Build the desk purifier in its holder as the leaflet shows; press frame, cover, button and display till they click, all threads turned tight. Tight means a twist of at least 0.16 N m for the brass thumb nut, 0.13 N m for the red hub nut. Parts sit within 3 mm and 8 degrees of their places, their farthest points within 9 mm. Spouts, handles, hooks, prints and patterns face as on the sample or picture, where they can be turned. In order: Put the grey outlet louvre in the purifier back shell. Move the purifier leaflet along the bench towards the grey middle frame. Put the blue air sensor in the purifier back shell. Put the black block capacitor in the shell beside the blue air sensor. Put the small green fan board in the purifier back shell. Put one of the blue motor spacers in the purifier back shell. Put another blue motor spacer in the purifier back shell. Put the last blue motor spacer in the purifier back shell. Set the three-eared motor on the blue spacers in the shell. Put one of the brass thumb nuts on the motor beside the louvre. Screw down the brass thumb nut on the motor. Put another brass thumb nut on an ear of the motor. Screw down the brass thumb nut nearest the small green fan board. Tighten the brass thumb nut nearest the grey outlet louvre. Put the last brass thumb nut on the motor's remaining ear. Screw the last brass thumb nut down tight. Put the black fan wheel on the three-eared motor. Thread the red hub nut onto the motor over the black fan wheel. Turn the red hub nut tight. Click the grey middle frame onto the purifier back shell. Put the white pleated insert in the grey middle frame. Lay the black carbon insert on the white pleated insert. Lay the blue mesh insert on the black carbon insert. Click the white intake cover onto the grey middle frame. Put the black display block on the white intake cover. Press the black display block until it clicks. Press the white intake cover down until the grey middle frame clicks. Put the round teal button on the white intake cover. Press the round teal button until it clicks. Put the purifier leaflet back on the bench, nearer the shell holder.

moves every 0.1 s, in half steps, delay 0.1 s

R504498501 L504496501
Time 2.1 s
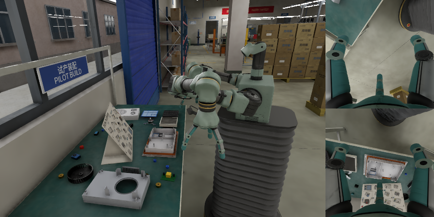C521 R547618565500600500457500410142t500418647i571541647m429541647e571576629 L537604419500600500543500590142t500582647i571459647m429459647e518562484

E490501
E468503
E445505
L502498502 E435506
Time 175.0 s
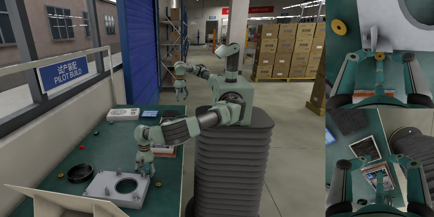C521 R529625622499600500553500415049t500467647i528516646m472517647e577583672 L472677469499600495408497461023t500519647i517490647m483490647e510588419

Lt500495497i491505496m508505496
Lt500491495i486508493m513508493
Lt500490495i486508493m514508493
Lm513507493
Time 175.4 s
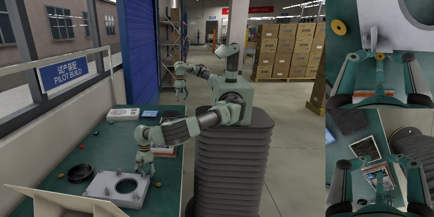C521 R529625622499600500553500415049t500467647i528516646m472517647e577583672 L472677469499600495408497461020t500519646i515491646m485491646e510588419

hold
hold
Rt500492500i507504500m493503500 L502482500
Rt500484500i514508500m486508500 L502468504498502500500
Rt500477500i520512500m480511500 L504458514498508500500
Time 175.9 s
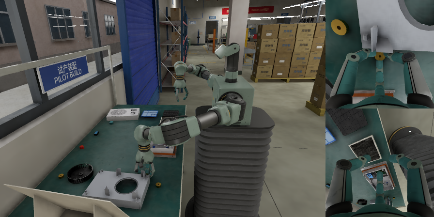C521 R529625622499600500553500415052t500466647i529517647m471517647e577583672 L472677469499600495408497461020t500518646i515491646m485491646e510588419

Rt500474500i523513500m477513500 L505456528500520500500
R502498500t500475500i524514500m476514500 L511458553500540500500e480468531
Rt500476499i524514499m476514499 L512456579500560500500e468466550
Rt500486500i516509499 L516454599500576500500e460460567
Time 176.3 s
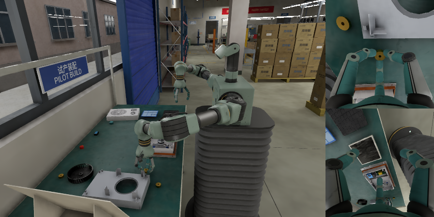C521 R529625622499600500553500415103t500439648i551530647m449529647e577583672 L473671471499600495406497467020t500518646i515491646m485491646e509584420

Rt500491499 L516454609500582500500
Rt500495499 L516454611500584500500
Rt500497499 L516456611500584500500
Rt500499500 L516462611500586500500
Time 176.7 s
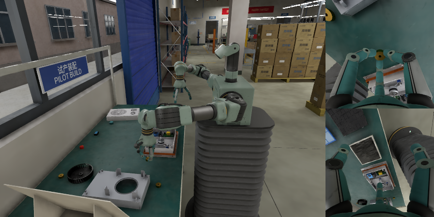C521 R529625622499600500553500415142t500419647i571541646m429541646e577583672 L475663489497600496401497513020t500518646i515491646m485491646e503578432

L518470613500586500500m512508494
L518480615502586500500
L516488615502584500500
L516494615502584500500
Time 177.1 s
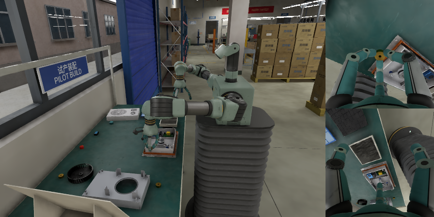C521 R529625622499600500553500415142t500418647i571541646m429541646e577583672 L477658508495600497419497558020t500518646i515491646m485491646e497573446

L516496613500584500500
L515498607500582500500
L514502597500576500500
L511512569502556500500
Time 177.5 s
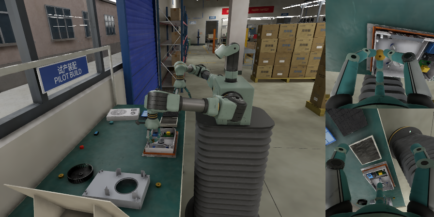C521 R529625623499600500553500415142t500418647i571541646m429541646e577583672 L479657527495600500454498589020t500518646i515491646m485491646e493572462

L507524541502532500500
L504530518
L502530504
hold
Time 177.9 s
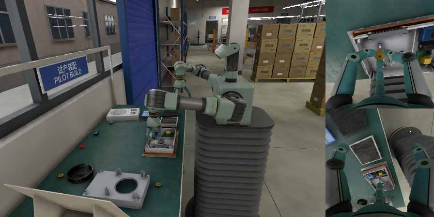C521 R529625623499600500553500415142t500418647i571541646m429541646e577583672 L480661537495600502478498597020t500518646i515491646m485491646e492575471

hold
hold
hold
L502498498i488508493
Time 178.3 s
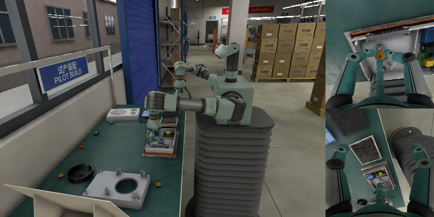C521 R529625623499600500553500415142t500418647i571541646m429541646e577583672 L480663537495600502478497597020t500518646i515491646m485491646e492577471

L502498498
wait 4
L502502498
L500506498500500498500
L500512496
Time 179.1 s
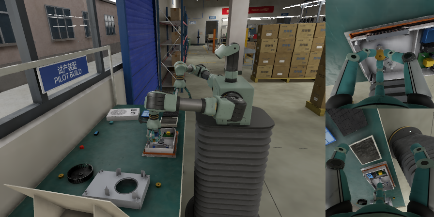C521 R529625623499600500553500415142t500418647i571541646m429541646e577583672 L480664537495600502478497597020t500519646i515491646m485492646e492577471

L500512496501500496500
L500514496
L500512498
L500512498
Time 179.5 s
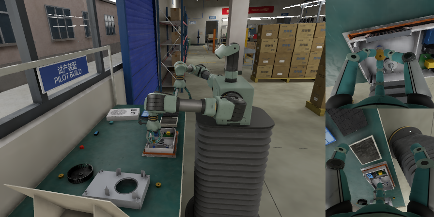C521 R529625623499600500553500415142t500418647i571541646m429541646e577583672 L480666537497600502478497597020t500519646i515491646m485492646e492579471

L502512498
L502512498i489508494
L502512498
L502512498
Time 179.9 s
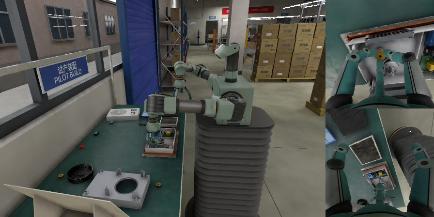C521 R529625623499600500553500415142t500418647i571541646m429541646e577583672 L480668537497600502478497597020t500519646i515491646m485492646e491580472

L502512498
hold
L502498498
hold
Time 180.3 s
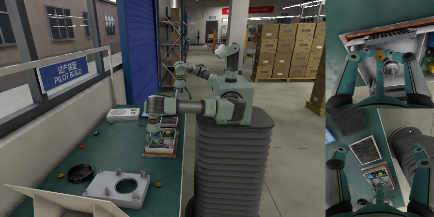C521 R529625622499600500553500415142t500418647i571541646m429541646e577583672 L480670537497600502477497597019t500518646i515492646m485492646e491582472

hold
L502498498
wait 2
L502498500498500496500t500487494i486510492m514510492
L500500502495508495500t500479488i476515483m524515483
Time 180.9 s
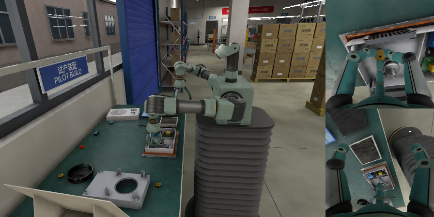C521 R529625623499600500553500415142t500418647i571541646m429541646e577583672 L480670537497600502478497597019t500519646i515492646m485492646e491581472

L500500502495546495500t500475485i471517478m529518478
L500498500498592496500
L502498500500628498500i472519479
L502498500500634500500t500482491i479515486m523515485
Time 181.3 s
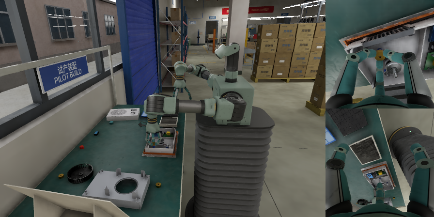C521 R529625622499600500553500415142t500418647i571541646m429541646e577583671 L480670537500600500497500600018t500517645i514491645m485492646e491581474

L502498500500600500500t500494497i492506496m508505496
L504498500500558500500t500501500i501500500m500499500
Lt500502500i503500500m499499500
L504500498t500503500i504500500m499498499
